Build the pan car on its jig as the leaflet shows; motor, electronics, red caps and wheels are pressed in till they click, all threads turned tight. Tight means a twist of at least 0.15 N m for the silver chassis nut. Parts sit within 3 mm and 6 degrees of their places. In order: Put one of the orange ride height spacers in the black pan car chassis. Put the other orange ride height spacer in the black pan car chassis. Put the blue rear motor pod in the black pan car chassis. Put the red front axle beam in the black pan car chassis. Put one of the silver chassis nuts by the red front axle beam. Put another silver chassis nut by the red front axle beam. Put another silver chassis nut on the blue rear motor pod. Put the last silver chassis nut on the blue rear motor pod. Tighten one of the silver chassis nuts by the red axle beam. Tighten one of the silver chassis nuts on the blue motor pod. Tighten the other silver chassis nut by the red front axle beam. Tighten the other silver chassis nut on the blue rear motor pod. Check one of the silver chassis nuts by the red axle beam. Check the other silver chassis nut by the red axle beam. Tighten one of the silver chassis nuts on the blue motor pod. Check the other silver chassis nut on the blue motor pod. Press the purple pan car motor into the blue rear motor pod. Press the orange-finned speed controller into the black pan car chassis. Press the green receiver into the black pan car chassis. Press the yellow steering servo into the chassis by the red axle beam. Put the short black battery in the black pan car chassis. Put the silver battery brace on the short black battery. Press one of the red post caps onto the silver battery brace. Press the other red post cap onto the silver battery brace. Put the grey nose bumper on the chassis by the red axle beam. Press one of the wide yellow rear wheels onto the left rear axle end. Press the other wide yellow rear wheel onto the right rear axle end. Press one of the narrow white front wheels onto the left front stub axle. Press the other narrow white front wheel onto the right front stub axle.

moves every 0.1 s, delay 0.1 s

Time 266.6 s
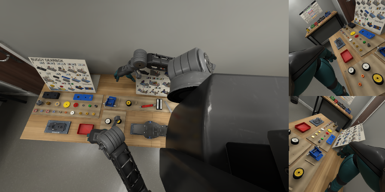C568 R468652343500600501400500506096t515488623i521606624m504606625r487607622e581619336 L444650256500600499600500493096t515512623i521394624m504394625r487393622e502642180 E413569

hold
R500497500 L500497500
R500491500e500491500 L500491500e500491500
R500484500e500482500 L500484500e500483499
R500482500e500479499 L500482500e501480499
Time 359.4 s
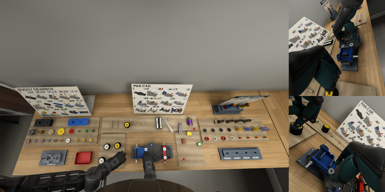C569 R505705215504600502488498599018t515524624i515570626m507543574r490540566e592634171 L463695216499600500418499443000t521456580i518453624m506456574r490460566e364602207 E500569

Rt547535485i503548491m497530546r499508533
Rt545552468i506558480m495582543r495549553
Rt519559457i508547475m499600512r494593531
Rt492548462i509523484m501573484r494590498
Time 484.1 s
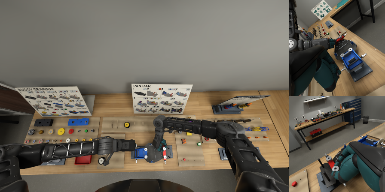C569 R538708230553570452428508431006t515532623i516560624m507544569r490540560e596626251 L475695234499600499400499501000t521456580i518452625m506456574r490460566e371608230 E500569

R500500501500506500500
R500500501500508500500m500500497r500501497
R500500501500508500500
R500500501500508500500
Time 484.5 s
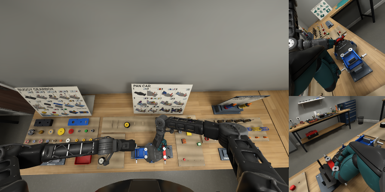C569 R538709231550570448423508437006t514532623i516561624m507544566r490542558e598625250 L475695234499600499400499501000t521456580i518452625m506456574r490460566e371608230 E500569

R500500501500508500500m500501498r500501499
R500500501500508500500
R500500501500508500500
R500500501500508501500t508533485r500501500e509496497
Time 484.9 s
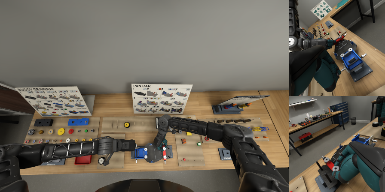C569 R538708231543569443416508447006t512533623i516561625m507545563r490543556e602625247 L475695234499600499400499501000t521456580i518452625m506456574r490460566e371608230 E500569

R499500501500509501500
R499500501500509500500
R499500501500508500500
R499500501500508500500t510533485i506467482
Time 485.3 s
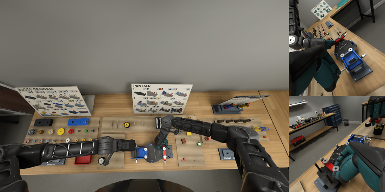C569 R538708231536570438410509457006t512533623i517561625m507545563r490543556e606623246 L475695234499600499400499501000t521456580i518452625m506456574r490460566e371608230 E500569

R500500501500509500500
R500500501500509501500
R500500501500509501500
R499500502500508500500
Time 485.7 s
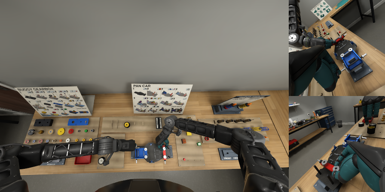C569 R538709230529570434406508468006t514533623i516561625m507545563r490543556e609622243 L475695234499600499400499501000t521456580i518452625m506456574r490460566e371608230 E500569

R499500502500508500500
hold
hold
hold
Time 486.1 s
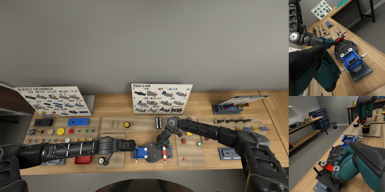C569 R538709230523570432403508475006t514533623i516561625m507545563r490543556e612621240 L475695234499600499400499501000t521456580i518452625m506456574r490460566e371608230 E500569

Rt507526490i504475489
Rt502509497i501491497
Rt500499500i500501500
Rt500497500i500503500
Rt500497500i500504500
hold
Ri500501500
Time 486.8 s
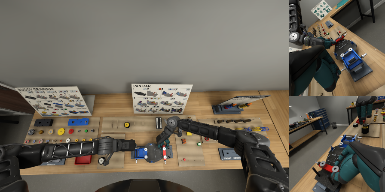C569 R538709231523570432403508476011t514528623i517564625m507545563r490543556e612621240 L475695234499600499400499501000t521456580i518452625m506456574r490460566e371608230 E500569

hold
R500500500500499500500
R499500499500492500500
R498499499500484500500t500498500i499501500m500499504r500499503
R497499499500480500500t501498501i499502500m500499506r500499505
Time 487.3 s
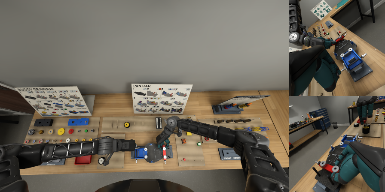C569 R538709231524570433404508474012t514528623i516565625m507545563r490543556e611622241 L475695234499600499400499501000t521456580i518452625m506456574r490460566e371608230 E500569

R498500499500480500500m500500506r500499505
R498500498500480500500t501499501m500500505r500499505
R498500499500481500500i500501500m500500505r500498504e479503516
R499500500500488500500m500499503r500498504
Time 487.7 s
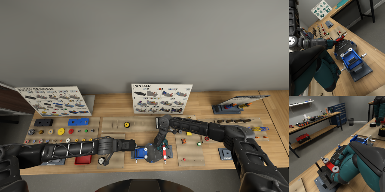C569 R538708230543570443416508446015t514526624i516567625m507544570r490542562e602625247 L475695234499600499400499501000t521456580i518452625m506456574r490460566e371608230 E500569

Rm499500502
R500500499m499500502
R499500499500500500500
Rt500505500i499497500m500500501
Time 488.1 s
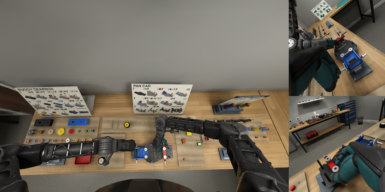C569 R538708231549570448423508437016t515525624i516568625m506543573r490540566e599625250 L475695234499600499400499501000t521456580i518452625m506456574r490460566e371608230 E500569

R500500500501500500500
R500499500t500505500
Rt500499500i500496500
hold
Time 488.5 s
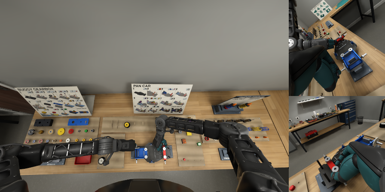C569 R537708231549570448423508437011t515529624i515566625m506543574r490540566e599625250 L475695234499600499400499501000t521456580i518452625m506456574r490460566e371608230 E500569

Ri501496500
Ri501496500
R500500500500503499500i500496500
R501501500500506499500t501507499i500495499
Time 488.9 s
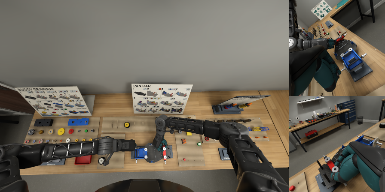C569 R537708231549570448423508437010t514527624i516562625m506543574r490540566e599625250 L475695234499600499400499501000t521456580i518452625m506456574r490460566e371608230 E500569

R502501501500508500500t503522494i503482493m500500497r500501498
R502500501500508500500t504534486i506470484r500500497
R501500501500508500500t505536483i507466481m500500497r500500497
R501500501500507500500t506537482i507465480m500500497r500500497
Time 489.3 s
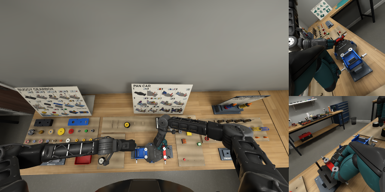C569 R538708231544570443416509446006t514531624i516560625m506543572r490540563e602624248 L475695234499600499400499501000t521456580i518452625m506456574r490460566e371608230 E500569

R501500501500507500500m500500497r500500497
R500500501500508500500i507465481m500500497r500500497
R500500501500508500500t507536483m500500497r500501497
R500500501500508501500
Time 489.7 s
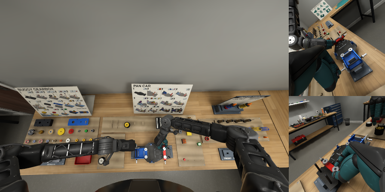C569 R538708231538570440412509454006t513531624i516560625m506544569r490540560e605623246 L475695234499600499400499501000t521456580i518452625m506456574r490460566e371608230 E500569

R500501500500508501500i507464479m500500497r500501498
R500501500500508500500
R500501501500508500500i507464480m500500497r500501498
R500501501500508500500
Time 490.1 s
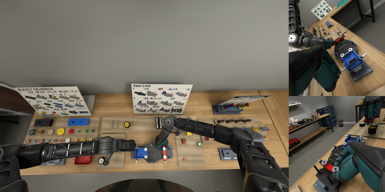C569 R538708231531570436407509465005t511532623i517560625m506544565r490542557e608622243 L475695234499600499400499501000t521456580i518452625m506456574r490460566e371608230 E500569

R500501500500508500500
R500501501501508501500t511535483i507465480m500501499r500501499
R500501500i507464479
R500501499500502500500
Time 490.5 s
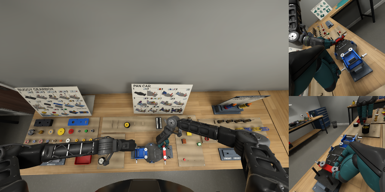C569 R538708231523571433403509476005t512532623i516560625m506544563r490543556e612621241 L475695234499600499400499501000t521456580i518452625m506456574r490460566e371608230 E500569

hold
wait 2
Lt500500508i499491502
Lt498508529i497472504
Lt496532542i497454502
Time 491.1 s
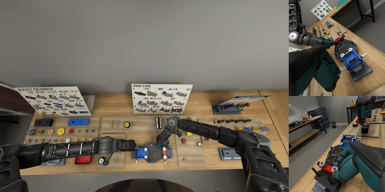C569 R538708231523571433403509476005t512532623i516560625m506545563r490543555e612621240 L475695234499600499400499501000t521456586i517449626m506456574r490460566e371608230 E500569

Lt495551532i498451497
Rt511535483i507465480 Lt497545514i500466495
Lt499527500
hold
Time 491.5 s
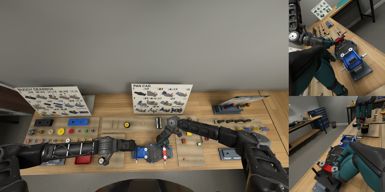C569 R538708231523571433403509476005t513532623i516560625m506545563r490543555e612621240 L475695234499600499400499501064t516506625i515397625m506456574r490460566e371608230 E500569

hold
Rt508527489i505472487 L505501496503493503500t499491501i500505502
Rt503510498i501490497 L511503492506486506500t499484501i500511502
Rt500499500i500501500 L517505487509479508500t500485501i500515502
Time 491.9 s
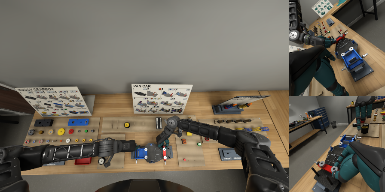C569 R538708231523571433403509476006t513532624i516560625m506545563r490543555e612621240 L476696233496600502400496495064t515506624i515397625m506456574r490460566e372610228 E500569

R500500499t500497500i500503500 L519505488511473511500t500488500i500512500e526540464
R500495499t500496499i500505500 L521505486512470512500t500487500i500509500e536544462
R500489499t501494500i499508500m500499505r500498504 L522505487513470512500t500493500i500509500e545545461
R500484500t502495500i499506500m500499504r500497506 L522506486513470512500t500495500i500511500e552542460
